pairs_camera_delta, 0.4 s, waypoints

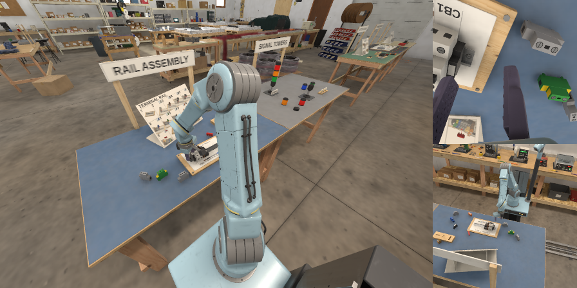R -140 68 720, 0 74 68, -29 65 -71, 48. Base. Camera 1522, 0 -74 -67

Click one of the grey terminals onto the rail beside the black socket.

position x=-34 y=+47 z=-36 rotation rx=-0.3 ry=+19.8 rz=+18.1
